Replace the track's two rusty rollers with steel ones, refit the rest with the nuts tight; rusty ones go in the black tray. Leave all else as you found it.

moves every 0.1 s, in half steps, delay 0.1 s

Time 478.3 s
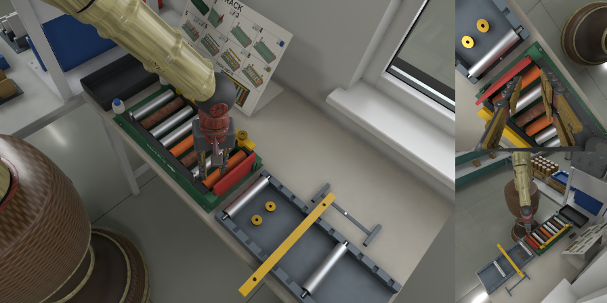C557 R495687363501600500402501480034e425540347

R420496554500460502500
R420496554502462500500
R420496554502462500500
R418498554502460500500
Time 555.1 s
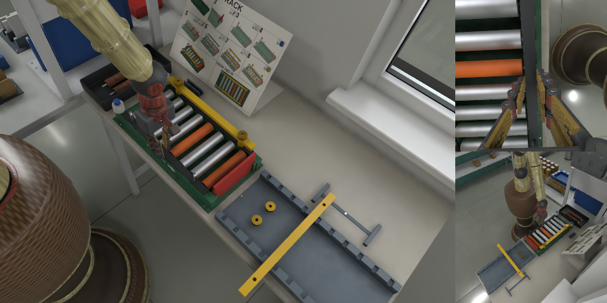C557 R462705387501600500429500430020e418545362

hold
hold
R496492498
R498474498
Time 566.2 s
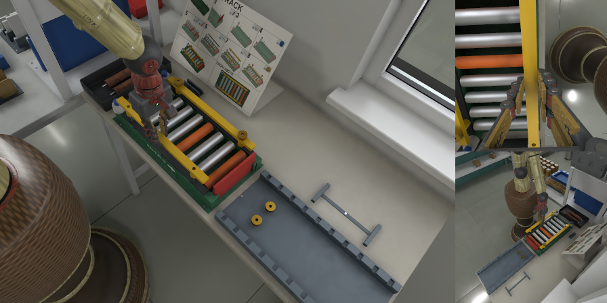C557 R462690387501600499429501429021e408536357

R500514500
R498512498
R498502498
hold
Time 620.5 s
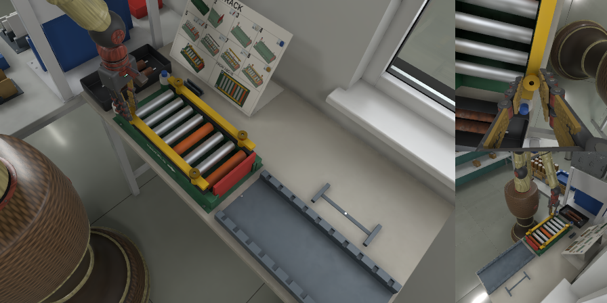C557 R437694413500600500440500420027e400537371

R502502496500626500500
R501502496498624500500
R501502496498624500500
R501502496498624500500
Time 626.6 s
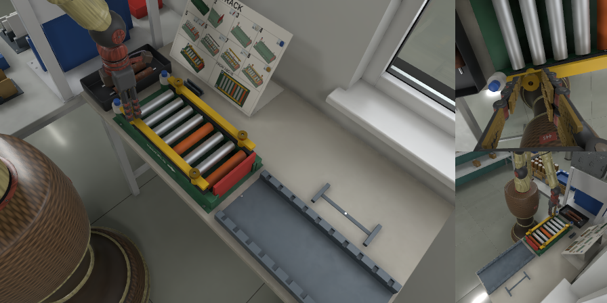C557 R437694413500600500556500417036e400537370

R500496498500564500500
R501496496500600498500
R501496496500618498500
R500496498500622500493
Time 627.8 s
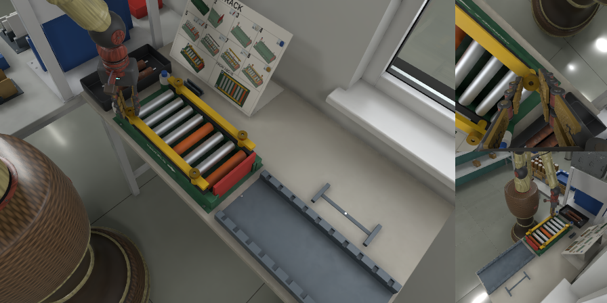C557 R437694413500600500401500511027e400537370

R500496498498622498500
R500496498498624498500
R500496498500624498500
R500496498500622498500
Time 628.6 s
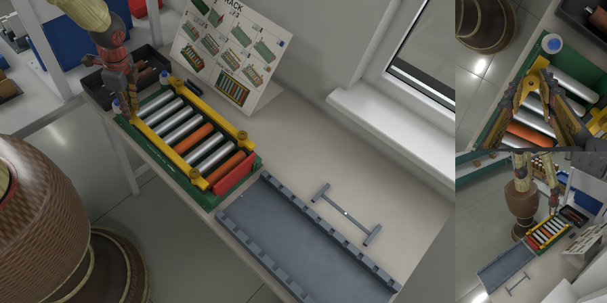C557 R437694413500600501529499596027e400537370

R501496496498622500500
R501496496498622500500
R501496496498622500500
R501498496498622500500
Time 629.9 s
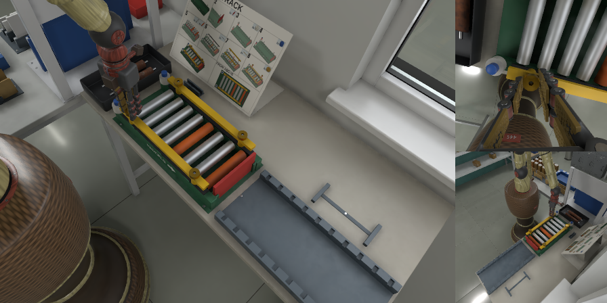C557 R437694413500600500589500454027e400537370

R501496496500472500500
R501496496500434500500
R501496496500400500500
R500498498500382500500
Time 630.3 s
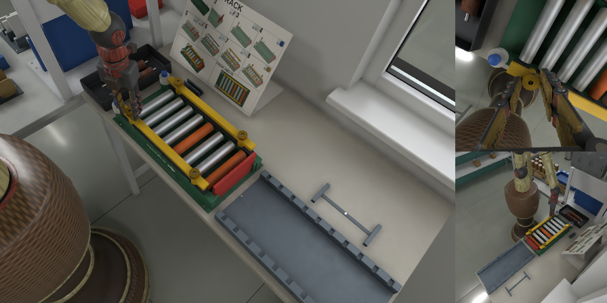C557 R437694413500600500600500496037e400537370

R500498500500378500500
R498498500500378502500
R498496498502378502500
R500498498502378500500
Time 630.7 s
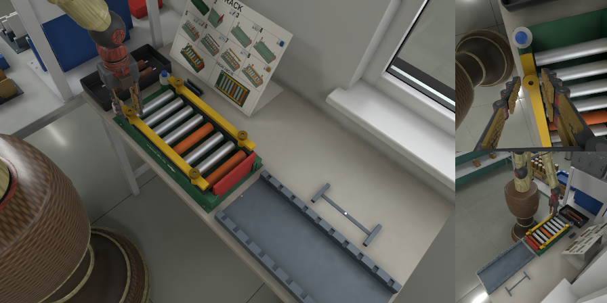C557 R437694413500600500567500574037e400537371

R501496496502378500500
R500498498500378500500
R500496498500378500500
R500498498500378500500
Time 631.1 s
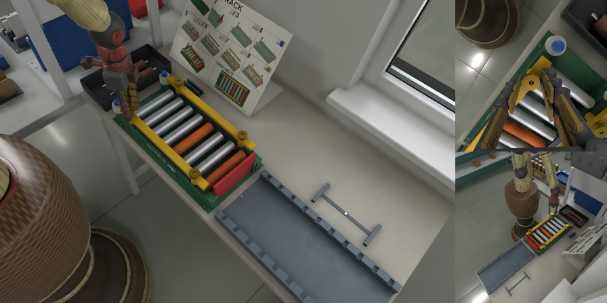C557 R437694413500600500497500600037e400537370

R500496498500378502500
R500498498500378502500
R500498498502378500500
R498498498502378500500
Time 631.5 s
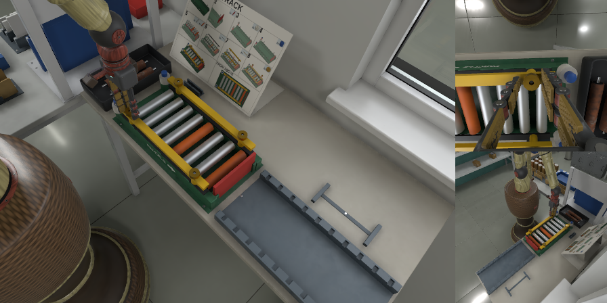C557 R437694413500600500421500562037e400537371

R498496498500378500500
R500496498500378500500
R500498498500378500500
R500498498502378502500
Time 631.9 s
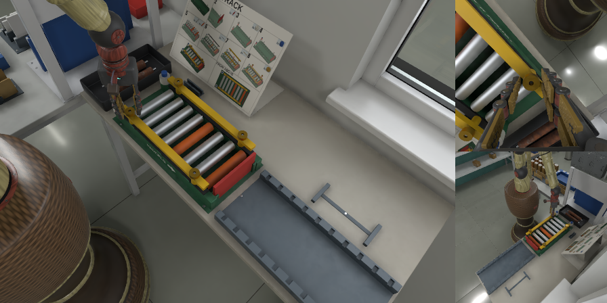C557 R437694413500600500405500469037e400537371

R500496498502378502500
R500496498502378500500
R500496498500376500500
R499498496500376500500
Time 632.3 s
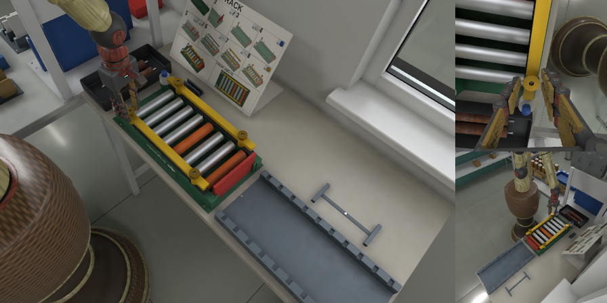C557 R437694413500600500464500407037e400537371

R500498498502378500500
R498498498502380500500
R500496498502386500500
R500496498500426500500
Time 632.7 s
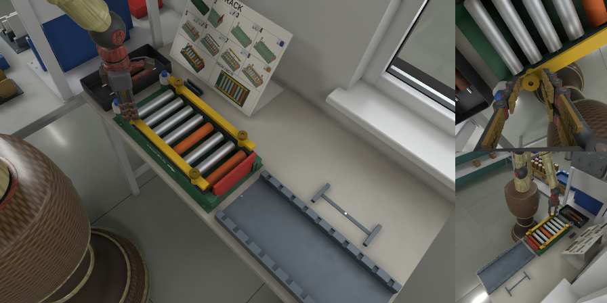C557 R437694413500600500538500407037e400537370

R500496498500470500500
hold
hold
R498498498500502500485
R498498498500504500500
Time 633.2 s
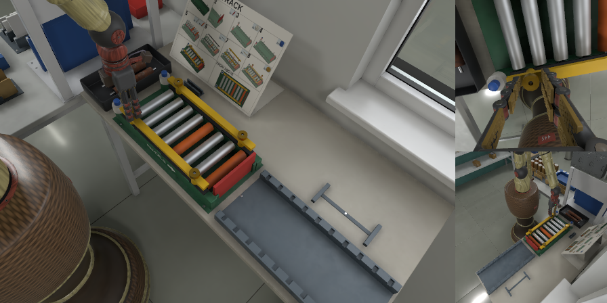C557 R437694413500600500558500418037e400537370

R500498498500514500500
R500498498500528500500
R500498498500564500500
R501496496500600500500
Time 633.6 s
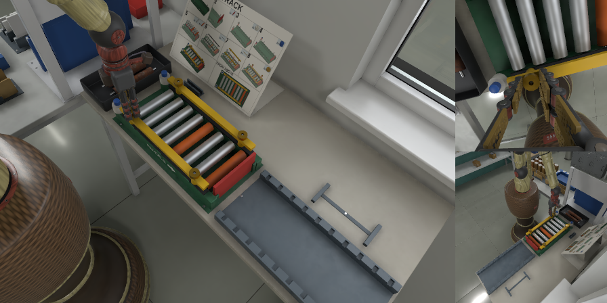C557 R437694413500600500545500411028e400537371

R501496496500618500500
R501498496498622498492
R499498496498622498500
R499496496498622500500
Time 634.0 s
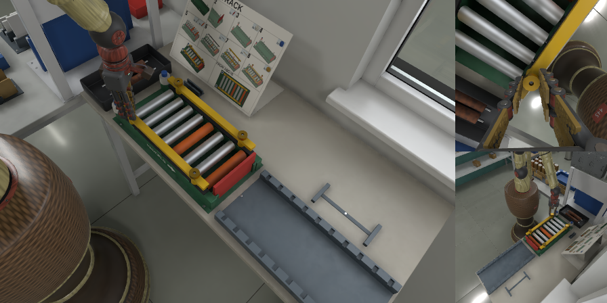C557 R437694413500600500464500407027e400537370

R498496498500622500504
R498496498500622500500
R498496498500622500500
R500496498500624500500
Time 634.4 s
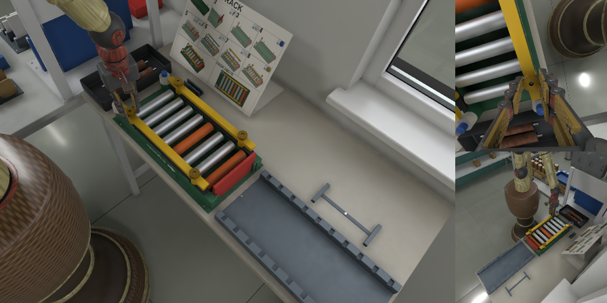C557 R437694413500600500409500458027e400537370

R500496498500624500500
R500496498500622500500
R500496498500622500500
R500496498498622500500
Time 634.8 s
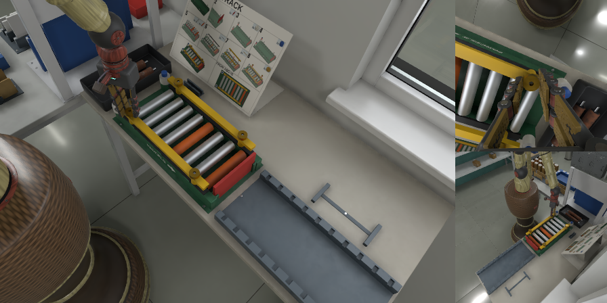C557 R437694413500600500410500543027e400537370

R500496498498622500500
R502496498500622500500
R502496498500622498500
R502496498498622498500
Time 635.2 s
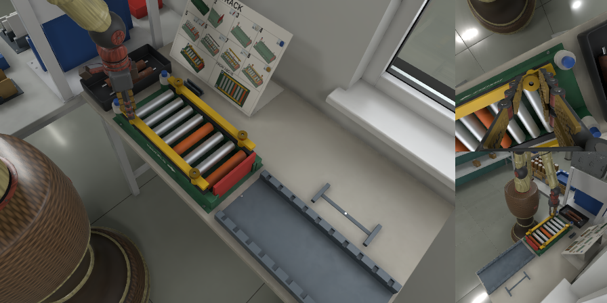C557 R436694413500600500475500597027e400537371

R502498498498622498500
R502498496500622498500
R502498496500622498500
R502498496498624500500
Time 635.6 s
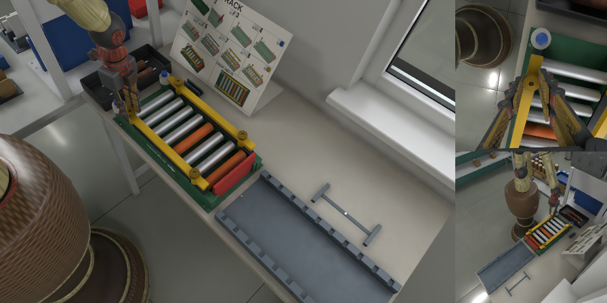C557 R436694413500600500567500574027e400537371

R502498496498624500500
R502498496498622498500
R501498494498622498500
R501498494498614500500
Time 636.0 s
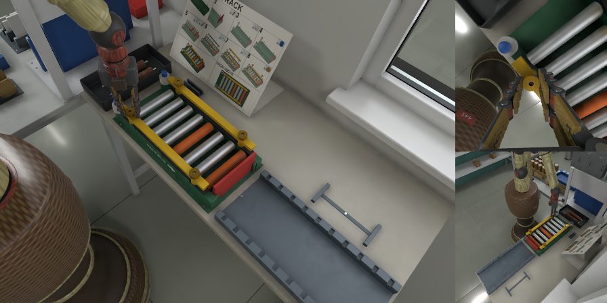C557 R437694413500600500600500496027e400537371

R501498494500574500500
hold
R501496494498504500500
hold
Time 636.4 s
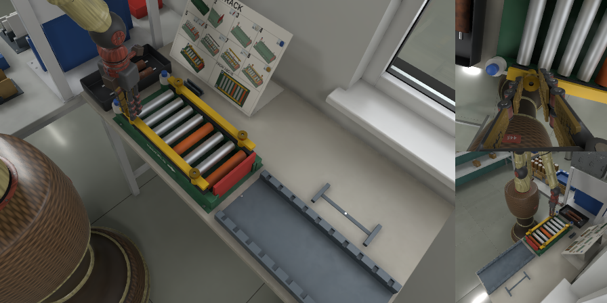C557 R437694413500600501588501453027e400537370

hold
R499496494500498500510
R499496494500496500500
R499496494500486500500
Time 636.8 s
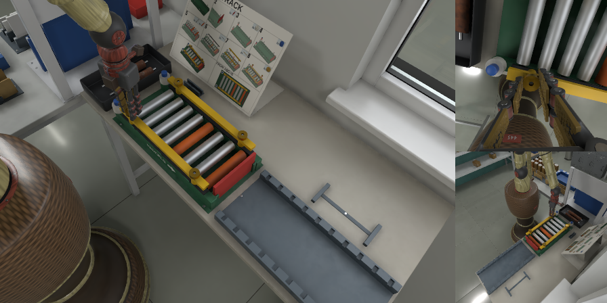C557 R437694413500600501588500453027e400537370

R501496494500470500500
R500498498500434500500
R500500500500400500500
R500498500500382500500
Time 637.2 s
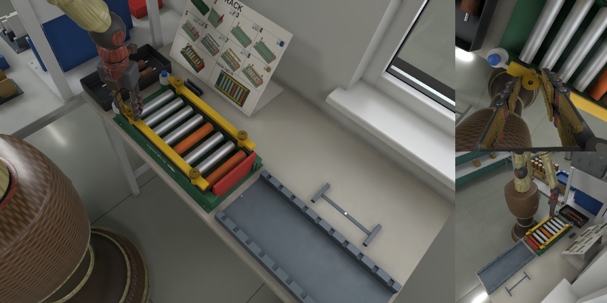C557 R437694413500600500599500485037e400537370

R500496498500378500500
R498496498500378500500
R499498496502378500500
R500498498502378502500
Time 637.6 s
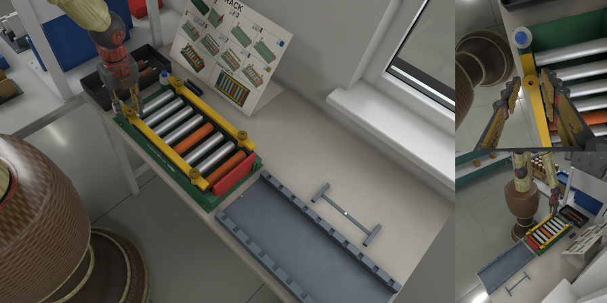C557 R437694413500600500568500574037e400537371

R500498498500378502500
R500496498500378500500
R500496498502378500500
R500496498502378500500
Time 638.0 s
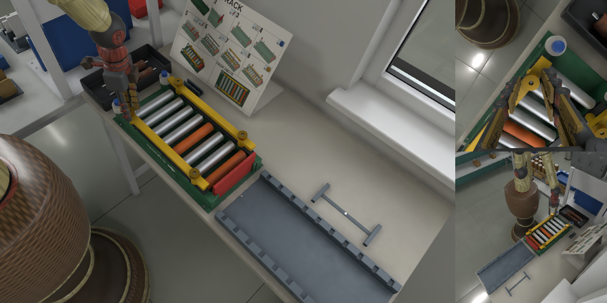C557 R437694413500600500487500599037e400537370

R501498496500378500500
R500498498500378500500
R498498498500378500500
R498496498500378500500
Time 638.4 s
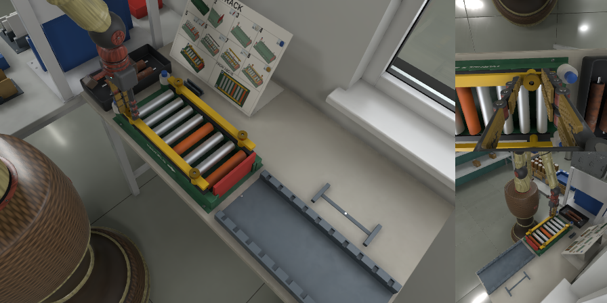C557 R437694413500600500422500562037e400537371

R500496498500378502500
R500498498500378502500
R500498498502378500500
R500498498502376500500
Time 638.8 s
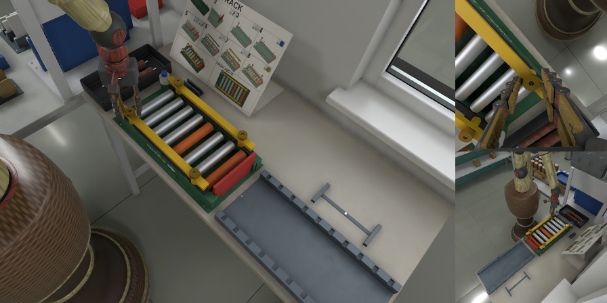C557 R437694413500600500402500480037e400537371

R500496498502378500500
R500496498500378500500
R500496498500378500500
R498498498500378500500
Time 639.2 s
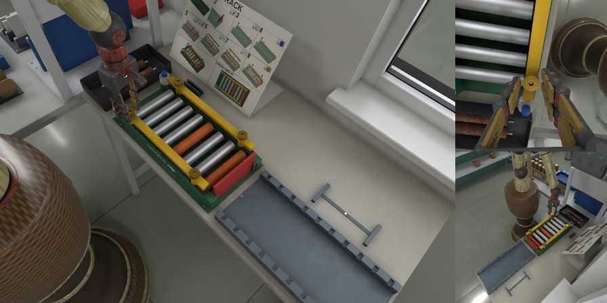C557 R437694413500600500453500411037e400537371

R498498498502378502500
R498498498502378502500
R500496498502386500500
R500496498500426500500
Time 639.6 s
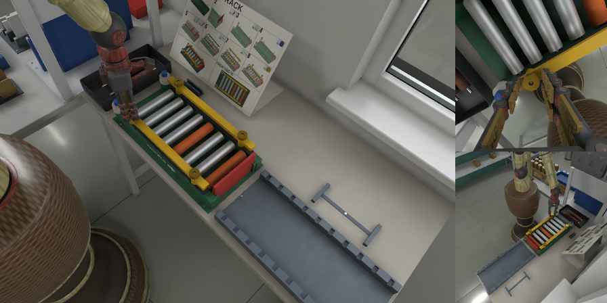C557 R437694413500600500538500407037e400537371

R500496498500470500500
hold
hold
R501498496500502500485
R501498496500504500500
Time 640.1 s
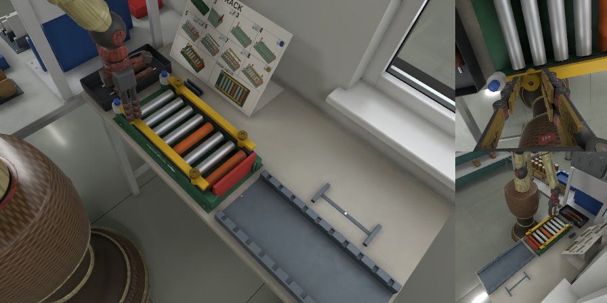C557 R437694413500600500558500418037e400537371

R500498498500512500500
R498496498500528500500
R498496498500564498500
R500496498500600498500
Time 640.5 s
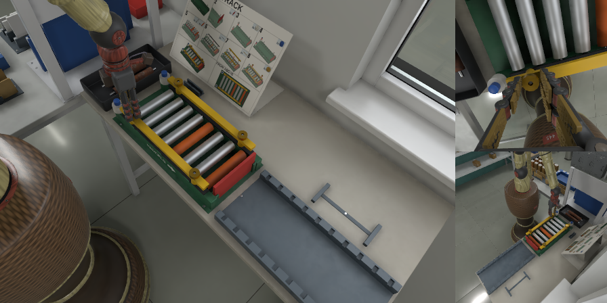C557 R436694413500600500545500411029e400537371

R501496496500618500500
R501496496500622500500
R501496496500622500492
R501496496498622500500
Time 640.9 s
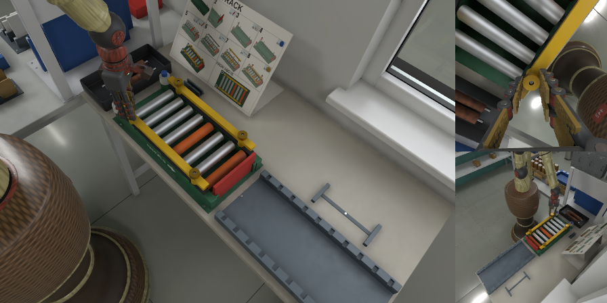C557 R437694413500600500464500407028e400537370

R501496496498622500500
R501496496498622500500
R501496496500624500500
R501496496500624500500
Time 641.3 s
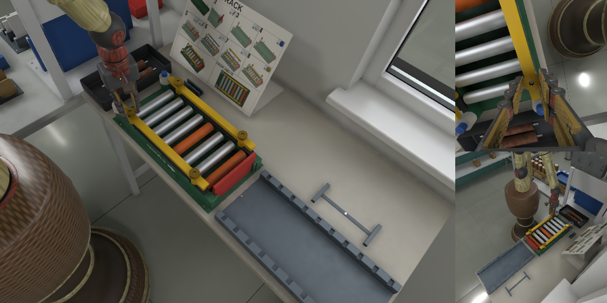C557 R437694413500600500409500458027e400537371

R501496496500622500500
R499496496498622500500
R499496496498622500504
R498496498498622500500
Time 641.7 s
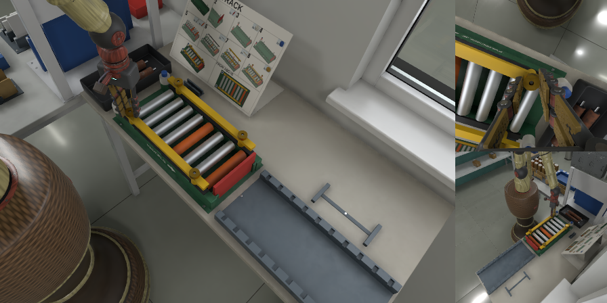C557 R437694413500600500415500553027e400537371

R500496498500622500500
R500496498500622500500
R500496498498622498500
R500496498498622498500
